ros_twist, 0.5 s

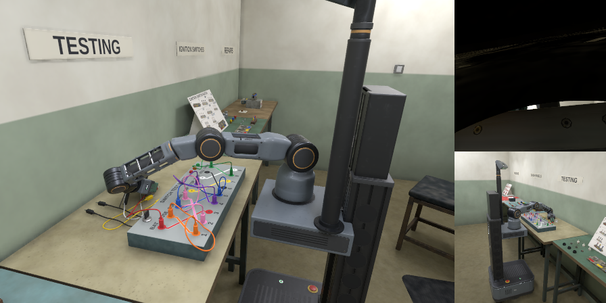R 599 96 23, -18 -85 -50, 98 -22 1, 11. Base. Camera 35 958 532, 27 -90 -34, -96 -29 2

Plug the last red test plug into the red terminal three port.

twist: {linear: {x: -0.034, y: 0.014, z: 0.088}, angular: {x: 0.13, y: -0.16, z: -0.11}}
gripper: {position: 0.000}
cmd_vel: {linear: {x: 0.000, y: 0.000}, angular: {z: 0.000}}
